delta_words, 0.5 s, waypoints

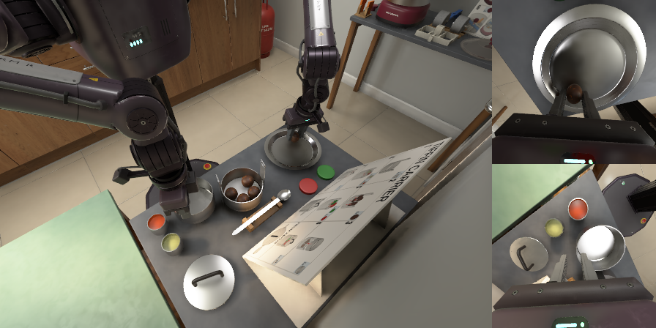R -157 501 268, 0 100 0, -20 0 98, 26. L 151 584 583, -12 98 14, -95 -7 -32, 30. Camera 612, -2 78 62, 100 3 0

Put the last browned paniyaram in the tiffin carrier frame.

R right 0 tipaway 0 L left 24 up 72 near 23 ccw 5 close 2
